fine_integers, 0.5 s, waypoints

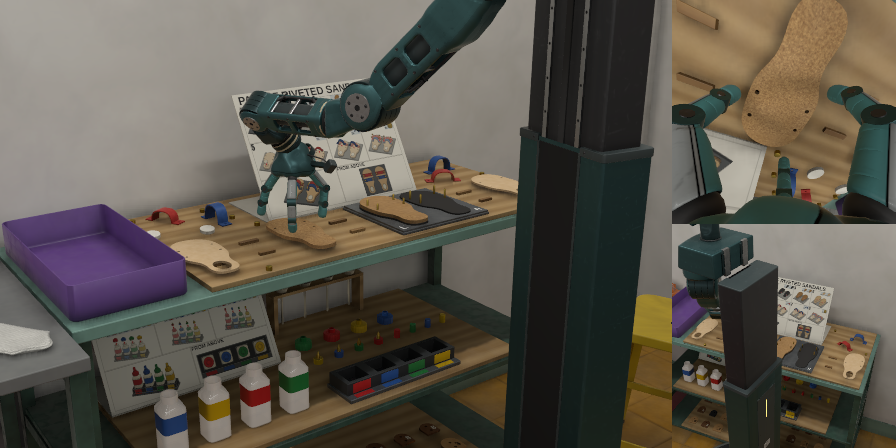R 268 -430 56, 0 1 -100, 100 7 0, 126, tips 0 -64 153, 55 32 152, -75 43 151. Base. Camera 915 1214 636, -39 -86 -32, -91 42 -1
26753,-43009,5609,-21436,-22917,-60,12587,0,-6365,15279,5509,3180,15231,-7487,4322,15132,0,0,0

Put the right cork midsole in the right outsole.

26864,-43022,2976,-21443,-22927,-62,12551,0,-6356,15283,5491,3143,15234,-7472,4326,15140,11,0,0
